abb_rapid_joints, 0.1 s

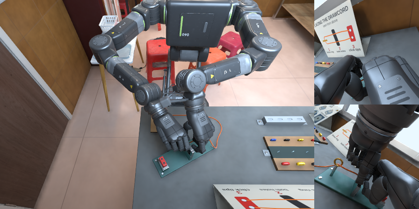R joints 91 34 -88 83 59 -23 33, 682 -43 56, 35 35 -87, 73 48 49, 0, tips 17 38 106, 19 52 108, 7 45 63, -10 41 57, -22 41 52. L joints 100 1 -88 60 52 -88 102, 666 -18 62, 12 -16 -98, -78 -63 1, 8, tips 17 -30 106, 18 -62 108, 6 -44 73, -10 -39 65, -21 -39 59. Torso joints 202. Base. Camera 903 -95 593, -60 -8 -80, -10 99 -2
T_ROB_R: MoveAbsJ [91.0,33.6,-88.4,82.6,59.1,-23.1,33.3], vmax, fine, tool0;
T_ROB_R: g_MoveTo 0.0;
T_ROB_R: Set_thumb [17.4,37.8,106.5];
T_ROB_R: Set_index [19.0,52.0,108.0];
T_ROB_R: Set_middle [6.7,44.6,62.8];
T_ROB_R: Set_ring [-9.8,41.3,56.7];
T_ROB_R: Set_little [-21.5,41.0,51.7];
T_ROB_L: MoveAbsJ [99.6,1.1,-87.6,60.3,52.3,-88.0,101.9], vmax, fine, tool0;
T_ROB_L: g_MoveTo 7.8;
T_ROB_L: Set_thumb [17.1,-30.5,106.5];
T_ROB_L: Set_index [17.9,-62.5,107.6];
T_ROB_L: Set_middle [6.3,-44.1,73.1];
T_ROB_L: Set_ring [-9.9,-39.3,65.1];
T_ROB_L: Set_little [-21.3,-38.8,58.6];
Set_torso [202.1];
Set_base [0.0,0.0,0.0];

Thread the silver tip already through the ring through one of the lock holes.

T_ROB_R: MoveAbsJ [92.2,34.1,-90.0,80.9,64.1,-21.4,29.2], vmax, fine, tool0;
T_ROB_R: Set_thumb [18.3,44.7,102.5];
T_ROB_R: Set_index [20.1,45.1,104.0];
T_ROB_R: Set_middle [6.7,44.1,63.4];
T_ROB_R: Set_ring [-9.8,42.0,56.0];
T_ROB_R: Set_little [-21.4,41.7,51.0];
T_ROB_L: MoveAbsJ [100.5,2.1,-86.9,62.0,52.8,-89.3,101.8], vmax, fine, tool0;
T_ROB_L: g_MoveTo 8.8;
T_ROB_L: Set_thumb [17.5,-30.3,106.9];
T_ROB_L: Set_index [17.5,-62.6,107.6];
T_ROB_L: Set_middle [6.3,-43.9,73.8];
T_ROB_L: Set_ring [-9.9,-40.0,65.7];
T_ROB_L: Set_little [-21.3,-38.8,59.6];
Set_base [-0.1,0.1,0.0];
